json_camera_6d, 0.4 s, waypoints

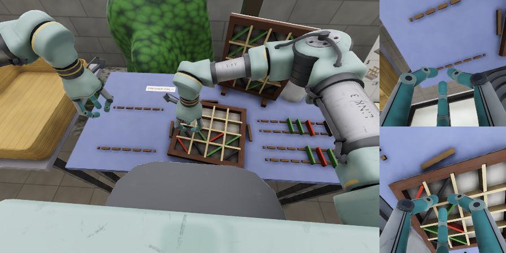R -4 1 634, -2 54 84, 86 -42 29, 22, tips 0 -18 146, 17 9 147, -17 10 147. L -298 -58 540, 0 54 84, 99 -12 7, 21, tips 0 18 147, 17 -9 147, -16 -9 147. Base. Camera 600, 0 -54 -84
{"right": {"position": [-0.004, 0.001, 0.634], "rotation": [-0.511, -0.726, 0.460, 0.859, -0.420, 0.292], "gripper": 0.022, "thumb": [0.000, -0.018, 0.146], "index": [0.017, 0.009, 0.147], "middle": [-0.017, 0.010, 0.147]}, "left": {"position": [-0.298, -0.058, 0.540], "rotation": [-0.141, -0.832, 0.537, 0.990, -0.120, 0.075], "gripper": 0.021, "thumb": [0.000, 0.018, 0.147], "index": [0.017, -0.009, 0.147], "middle": [-0.016, -0.009, 0.147]}, "base": [0.000, 0.000, 0.000]}

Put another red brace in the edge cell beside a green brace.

{"right": {"position": [0.156, -0.011, 0.634], "rotation": [-0.345, -0.791, 0.505, 0.939, -0.283, 0.198], "gripper": 0.020, "thumb": [0.000, -0.018, 0.147], "index": [0.016, 0.009, 0.146], "middle": [-0.016, 0.009, 0.146]}, "left": {"position": [-0.298, -0.058, 0.539], "rotation": [-0.141, -0.832, 0.536, 0.990, -0.119, 0.076], "gripper": 0.021, "thumb": [0.000, 0.018, 0.147], "index": [0.016, -0.009, 0.147], "middle": [-0.016, -0.009, 0.147]}, "base": [0.000, 0.000, 0.000]}
